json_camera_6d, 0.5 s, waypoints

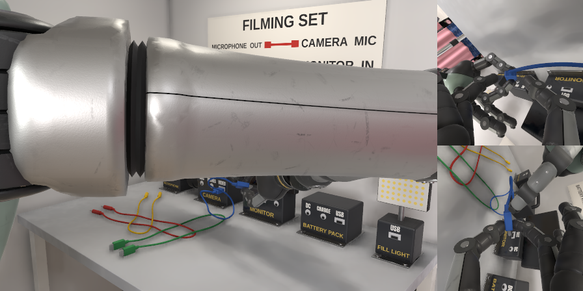R 65 87 903, -44 22 87, 16 -94 31, 5, tips 0 -15 144, 23 77 145, 0 8 146, -23 77 146. L 32 69 913, 56 79 -26, -3 33 94, 36, tips 0 28 145, 23 -102 130, 0 -25 146, -23 -102 129. Base. Camera 395, 0 -98 -20
{"right": {"position": [0.065, 0.087, 0.903], "rotation": [-0.885, -0.275, -0.375, 0.159, -0.937, 0.311], "gripper": 0.005, "thumb": [0.000, -0.015, 0.144], "index": [0.023, 0.077, 0.145], "middle": [0.000, 0.008, 0.146], "ring": [-0.023, 0.077, 0.146]}, "left": {"position": [0.032, 0.069, 0.913], "rotation": [-0.831, 0.517, -0.207, -0.029, 0.331, 0.943], "gripper": 0.036, "thumb": [0.000, 0.028, 0.145], "index": [0.023, -0.102, 0.130], "middle": [0.000, -0.025, 0.146], "ring": [-0.023, -0.102, 0.129]}, "base": [0.000, 0.000, 0.000]}

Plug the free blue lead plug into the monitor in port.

{"right": {"position": [0.065, 0.087, 0.904], "rotation": [-0.885, -0.276, -0.375, 0.160, -0.937, 0.312], "gripper": 0.000, "thumb": [0.000, -0.004, 0.140], "index": [0.023, 0.077, 0.145], "middle": [0.000, -0.010, 0.137], "ring": [-0.023, 0.076, 0.146]}, "left": {"position": [0.040, 0.081, 0.910], "rotation": [-0.825, 0.524, -0.214, -0.028, 0.340, 0.940], "gripper": 0.026, "thumb": [0.000, 0.023, 0.144], "index": [0.023, -0.102, 0.130], "middle": [0.000, -0.019, 0.145], "ring": [-0.023, -0.102, 0.129]}, "base": [0.000, 0.000, 0.000]}
